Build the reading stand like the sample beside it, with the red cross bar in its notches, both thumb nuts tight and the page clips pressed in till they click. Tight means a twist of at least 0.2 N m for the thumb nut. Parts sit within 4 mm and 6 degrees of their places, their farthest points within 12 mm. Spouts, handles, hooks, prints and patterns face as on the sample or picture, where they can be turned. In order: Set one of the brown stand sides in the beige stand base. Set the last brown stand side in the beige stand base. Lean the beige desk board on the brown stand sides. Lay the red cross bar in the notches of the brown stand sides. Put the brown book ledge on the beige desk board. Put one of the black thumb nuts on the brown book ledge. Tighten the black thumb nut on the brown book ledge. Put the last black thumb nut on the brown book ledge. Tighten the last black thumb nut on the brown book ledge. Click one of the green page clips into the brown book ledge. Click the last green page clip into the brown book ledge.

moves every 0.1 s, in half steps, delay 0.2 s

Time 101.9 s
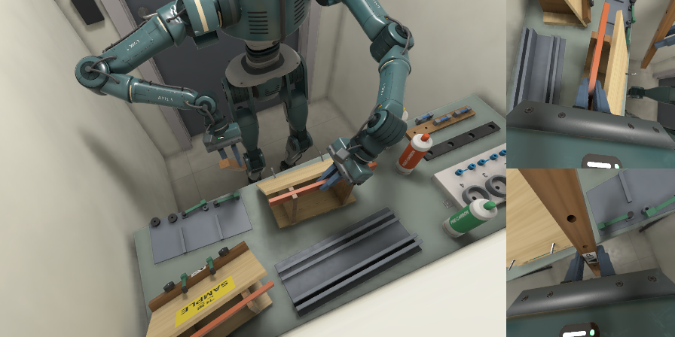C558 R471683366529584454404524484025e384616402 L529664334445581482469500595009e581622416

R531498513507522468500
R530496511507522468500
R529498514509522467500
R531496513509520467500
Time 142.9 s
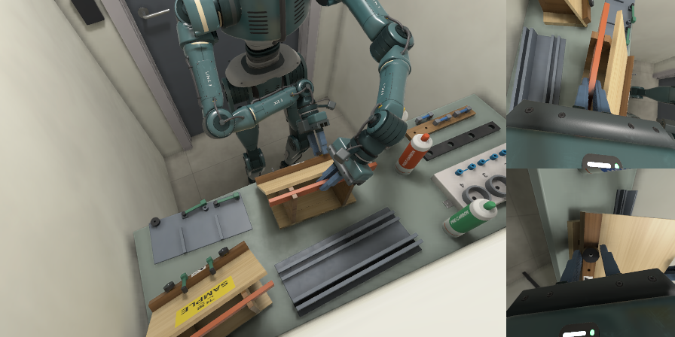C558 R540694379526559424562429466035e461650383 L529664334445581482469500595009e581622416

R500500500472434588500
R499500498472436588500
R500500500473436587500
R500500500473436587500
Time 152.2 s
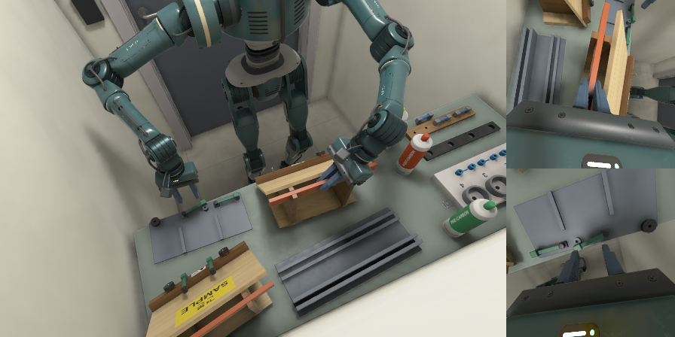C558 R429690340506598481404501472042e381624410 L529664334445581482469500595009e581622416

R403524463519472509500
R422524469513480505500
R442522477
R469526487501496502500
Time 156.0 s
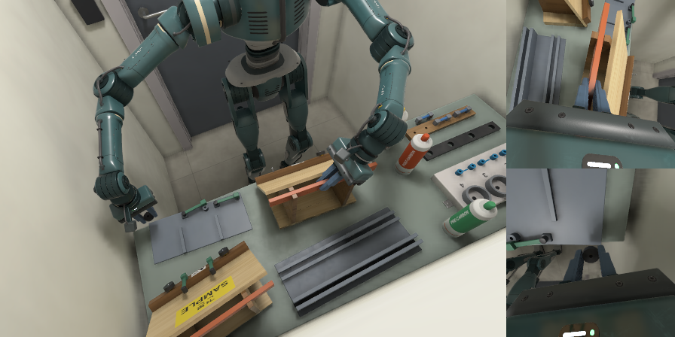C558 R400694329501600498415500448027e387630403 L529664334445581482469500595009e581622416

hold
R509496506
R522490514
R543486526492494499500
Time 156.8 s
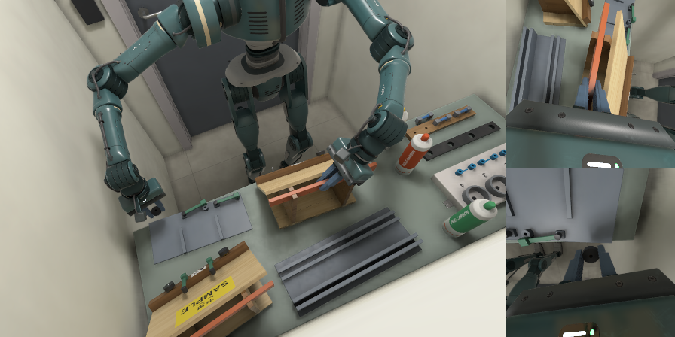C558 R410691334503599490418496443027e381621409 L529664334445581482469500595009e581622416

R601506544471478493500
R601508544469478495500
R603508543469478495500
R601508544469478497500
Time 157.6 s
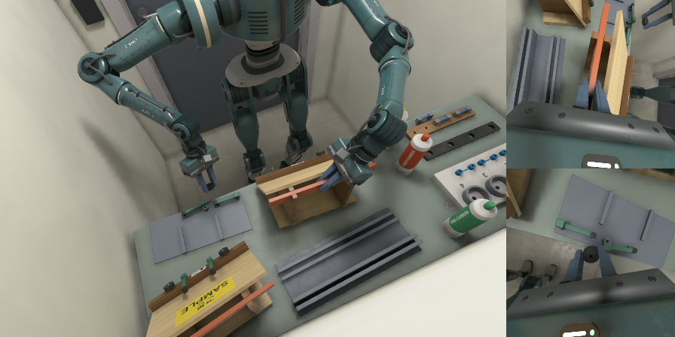C558 R452693354517586452438471427027e380628414 L529664334445581482469500595009e581622416

R600490545465482502500
R598484546466484504500
R595480545466484504500e567590522
R593476542467486506500
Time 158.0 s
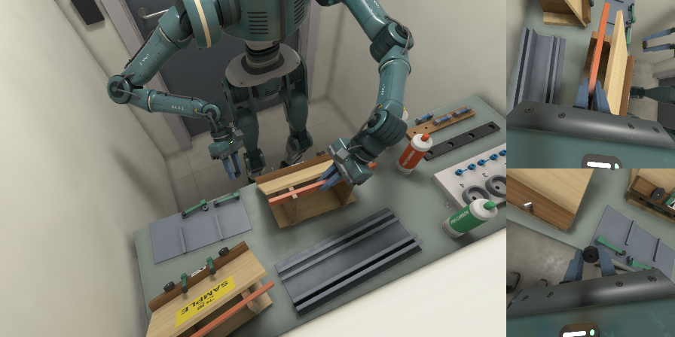C558 R473692364522573435449453429027e391651420 L529664334445581482469500595009e581622416

R587476534472488505500
R569486518481492504500
R548498498
R527510486
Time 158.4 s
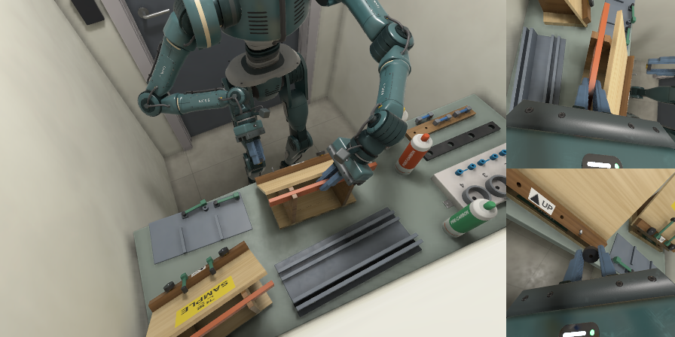C558 R492688372526559424457436436027e405666423 L529664334445581482469500595009e581622416

R513514481498496504500
R504512485490482524500
R500506493484464548500
R499500498478450569500
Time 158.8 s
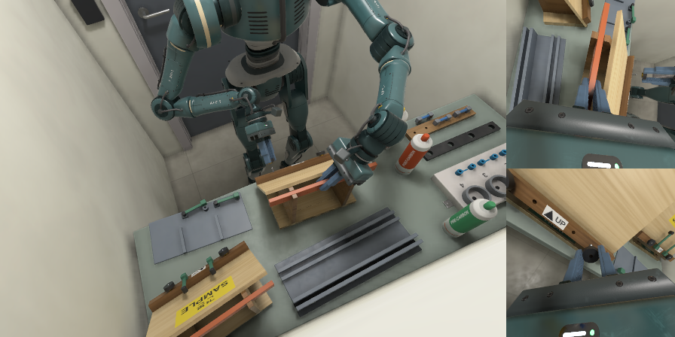C558 R497690369526557422461433437027e409668421 L529664334445581482469500595009e581622416

R497500500473442580500e493468441
R497500500472438586500
R499500498473436587500
R500500500473436587500
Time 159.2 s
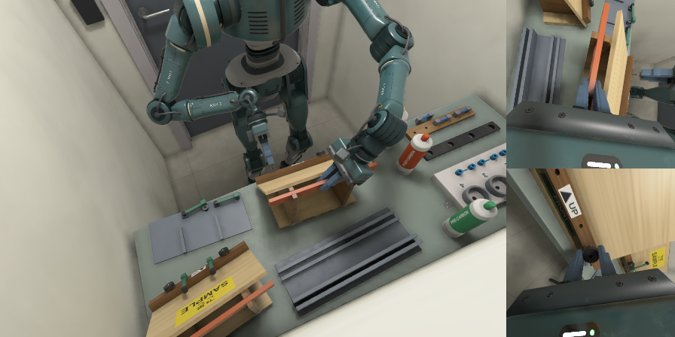C558 R497690369526557422522418448027e408662410 L529664334445581482469500595009e581622416

R499500498472436586500
R499500498472436586500
R499500498470436587500
R500500500470436587500
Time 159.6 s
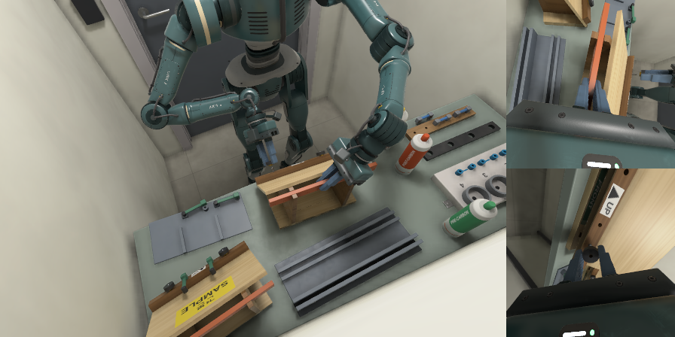C558 R497690369527557422583445488027e408656401 L529664334445581482469500595009e581622416

R500500500470438587500e513468459
R499500498472438588500
R499500498473438587500
R500502500473436587500
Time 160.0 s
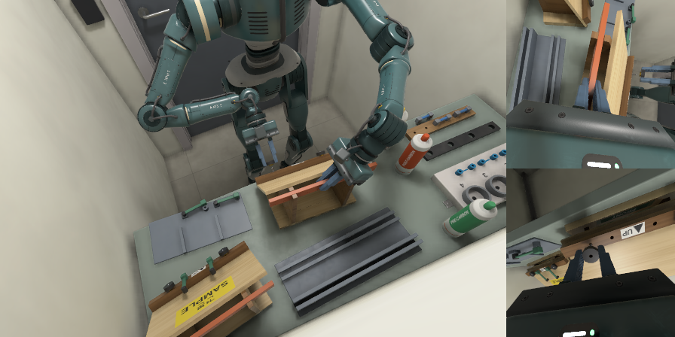C558 R497690369527557422595498531027e410651395 L529664334445581482469500595009e581622416

R500500500472436586500
R502500499472436586500
R502500499472438586500
R499500498475444579500
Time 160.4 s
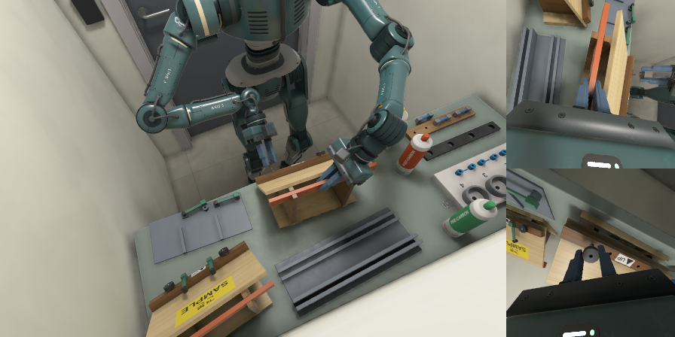C558 R497690369527557422547563562027e413643386 L529664334445581482469500595009e581622416

R499500498479454564500
R500500500489474537500
hold
R500500500
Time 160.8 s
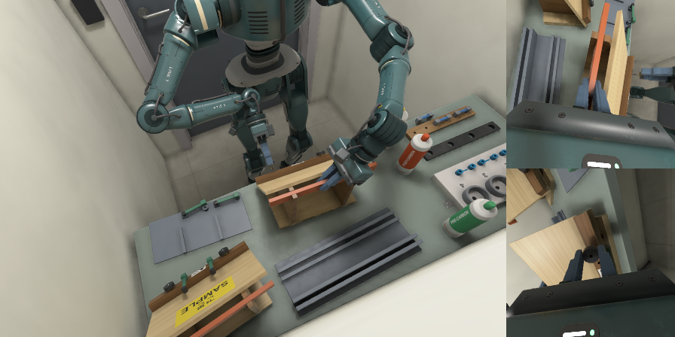C558 R497690369527557422486582555027e417638381 L529664334445581482469500595009e581622416

R500500500500500500500
hold
hold
R502504496
R503508493
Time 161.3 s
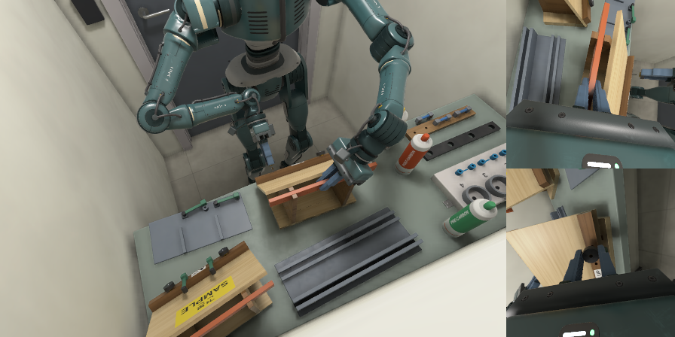C558 R497690369526558423483582555027e417638381 L529664334445581482469500595009e581622416

R503510490
R505510489
R505508489
R503506490
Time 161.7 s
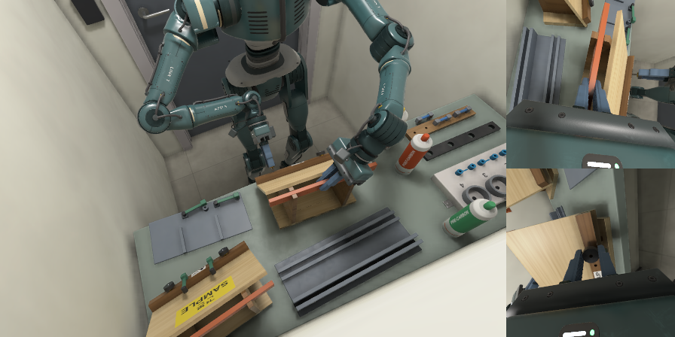C558 R498692367526558423483582555027e417638381 L529664334445581482469500595009e581622416

hold
hold
hold
R502502496
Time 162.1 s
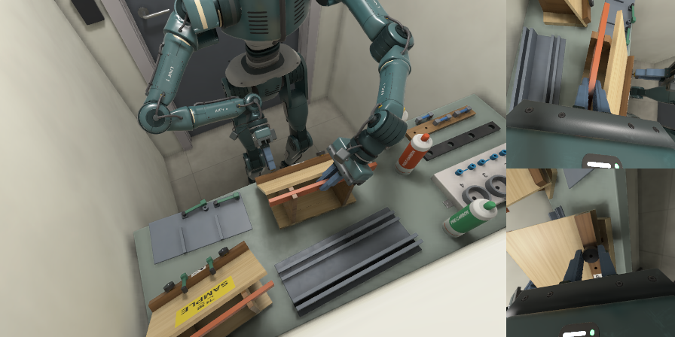C558 R498693366526558423483582555027e418638381 L529664334445581482469500595009e581622416

R504506492500502497500
R503506493507518475500
R502506496516536450500
R502506496523550428500
R502508496526560416500
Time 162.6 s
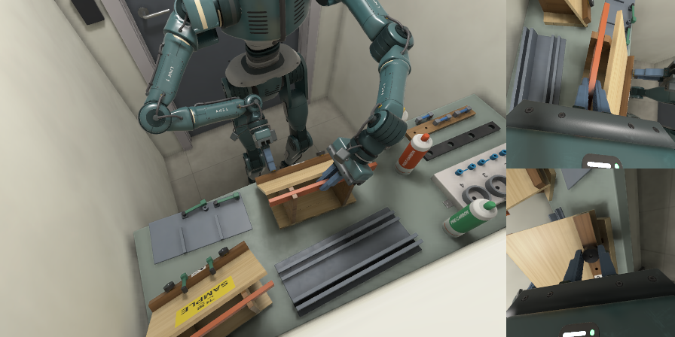C558 R498693366526558423497581559027e416640383 L529664334445581482469500595009e581622416

R502506496528564412500e485532530
R504506495528564412500
R504506495530566411500
R504506495530566411500
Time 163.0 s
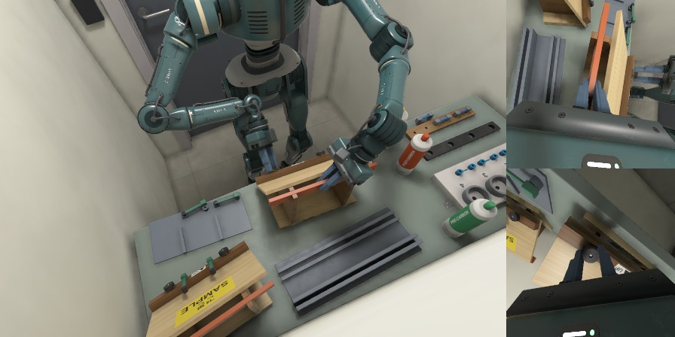C558 R498693366526557422563550559027e413647389 L529664334445581482469500595009e581622416

R504506495530566411500
R504506495530566411500
R504504495530566411500
R504504495530566411500
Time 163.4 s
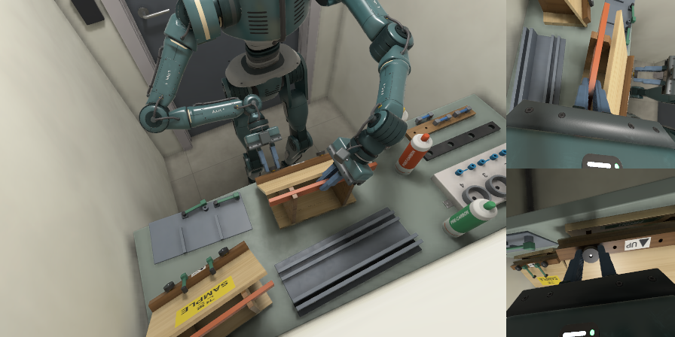C558 R498693366526557422596488523027e410654397 L529664334445581482469500595009e581622416

R504504495530566411500e496528539
R504504495530566411500
R504504495530566411500
R504504495530566411500
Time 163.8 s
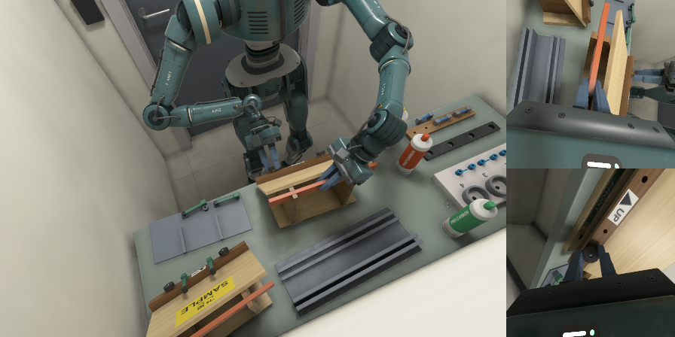C558 R499693366526557422569433473027e410660406 L529664334445581482469500595009e581622416

R503504493530564411500
R501504494530564411500
R501504494530566411500e510532559
R501504494530566411500
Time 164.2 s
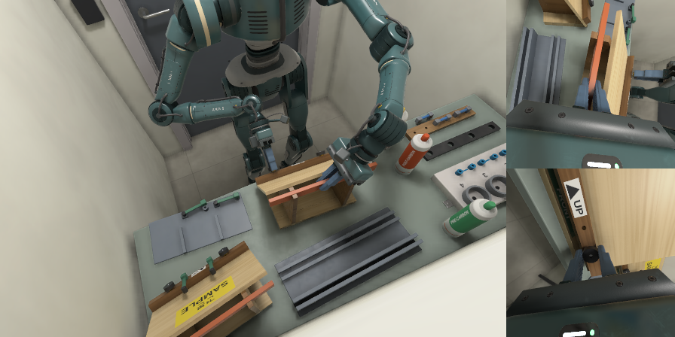C558 R499693365526557422498420440027e410667417 L529664334445581482469500595009e581622416

R501504494530566411500
R501504494532566409500
R501504494532566409500
R501504494532566409500
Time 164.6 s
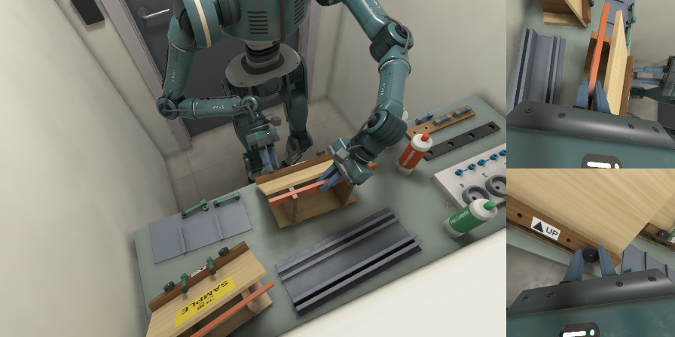C558 R498693365526557422435451442027e413672428 L529664334445581482469500595009e581622416

R502504496530564411500e546522580
R502504496530564411500
R502504496532564409500
R502504496532566409500
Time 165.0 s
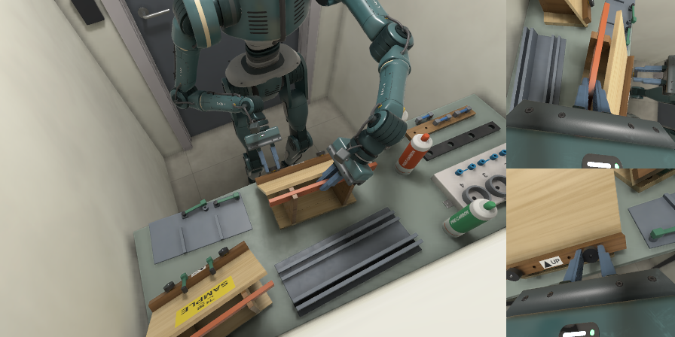C558 R497693365526557422404522484027e424678449 L529664334445581482469500595009e581622416

R500504497532566409500e555502557
R500506497530566411500e518500519
R500506497530564411500e503500505
R499506498530564413500e502500503
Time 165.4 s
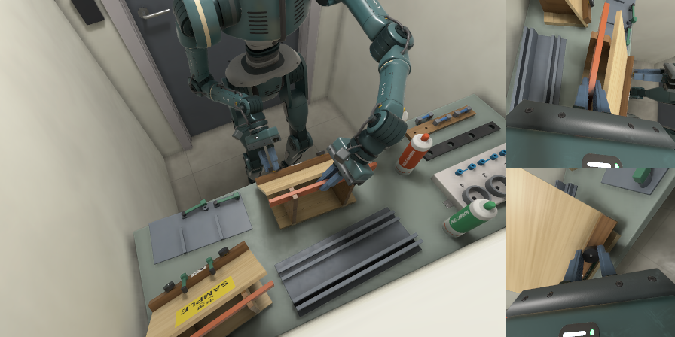C558 R497693365526557422441573534027e434679461 L529664334445581482468500595009e581622416

R499506498528558422500e501500502
R499506498523548435500e499500498
R499506498514530461500e499500498
hold
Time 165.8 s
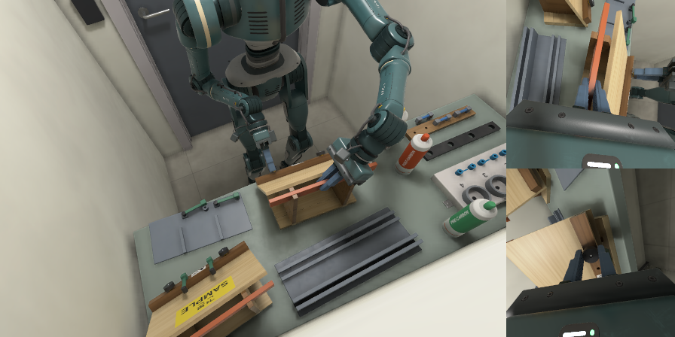C558 R497693365527557422508579561027e434679463 L529664334445581482468500595009e581622416

hold
hold
R499504498503500500510
R499504498503500500508
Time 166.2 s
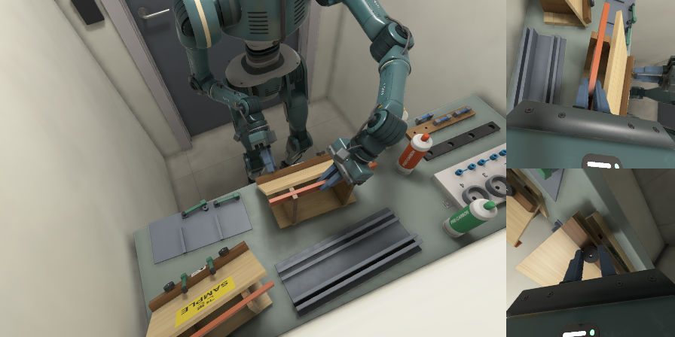C558 R497694365527557422523575562027e434679462 L529664334445581482468500595009e581622416

R500502497
hold
R500500500495492513500
R501500502486474536500
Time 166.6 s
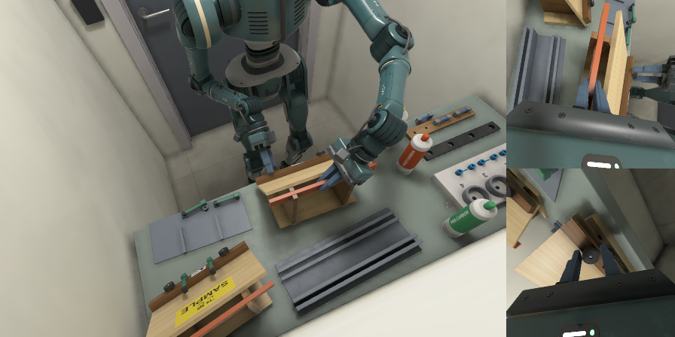C558 R497694364527558423523574563035e434679462 L529664334445581482468500595009e582622416

R501500502479456561500e441496441
R500498500473442577500
R499498498472436586500
R500500500472436586500e442482411
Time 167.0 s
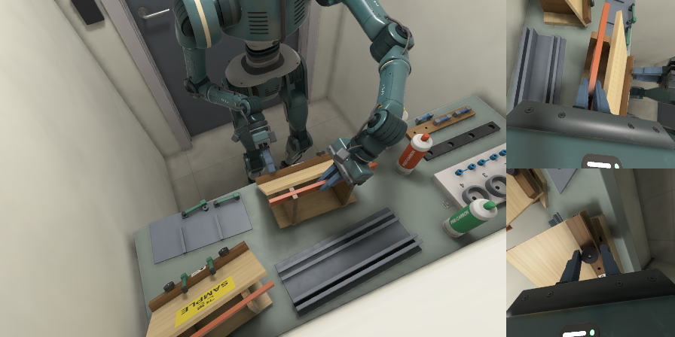C558 R497694365526557422485582555035e424678451 L529664334445581482468500595009e581622416

R500500500470436587500
R502500499472436588500
R502498499472434588500e468468415
R503500500473434587500
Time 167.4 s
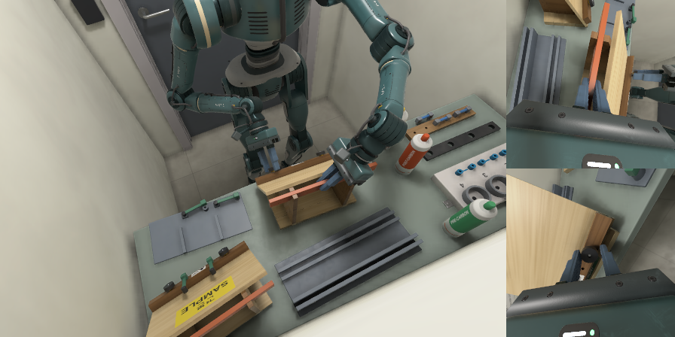C558 R497694365526557422426564522035e416675438 L529664334445581482468500595009e582622416

R500500500472436588500
R503500500470436587500e488468430
R503500500470434587500
R502500499473436587500
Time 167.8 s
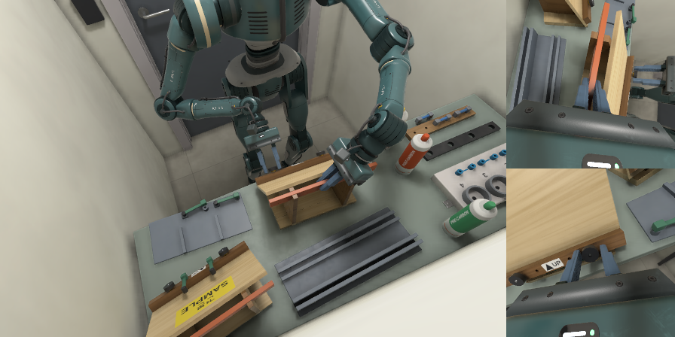C558 R498693365526557422406498467035e410667418 L529664334445581482468500595009e581622416

R500500500472436588500
R501500502472436588500e501466446
R501502502472436588500
R502502499472436588500
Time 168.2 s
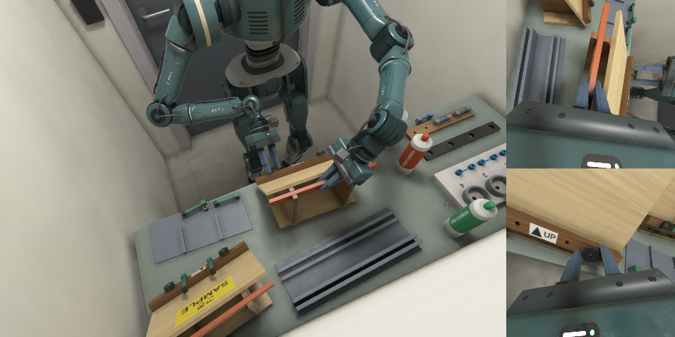C558 R498693365526557422450439438035e409661406 L529664334445581482468500595009e581622416

R500502500472434588500
R500500500472434588500
R500500500472436588500e511468456
R500502500472436588500
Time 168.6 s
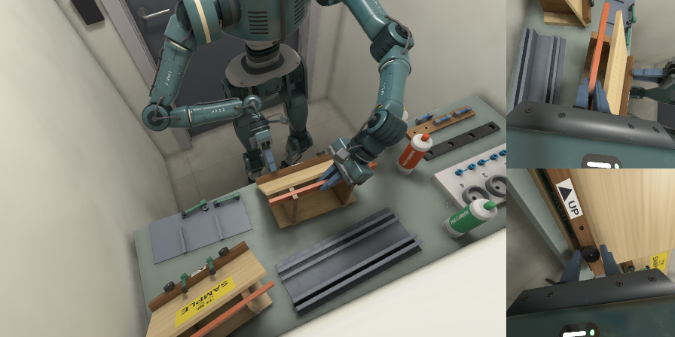C558 R499693365526557422526418449035e410654398 L529664334445581482468500595009e581622416

R500502500472436588500
R500500500472436588500
R500500500472436588500
R500500500472436588500e518462463
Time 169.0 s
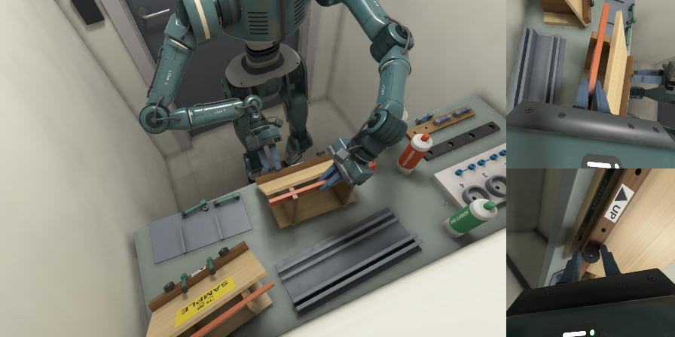C558 R499694365526557422586449491035e413648390 L529664334445581482468500595009e582622416

R499500498472436588500
R499500498472436588500
R497502500472436588500
R500500500472436588500
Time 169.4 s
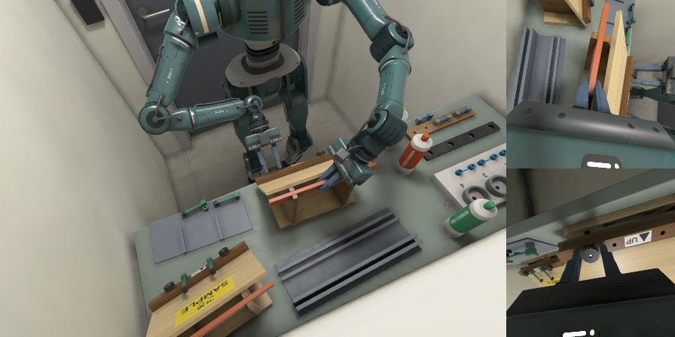C558 R499694365526557422594503534035e416642384 L529664334445581482468500595009e581622416

R500500500474440584500
R499500498478448574500e528462470
R499500498485462552500
R500500500493482525500
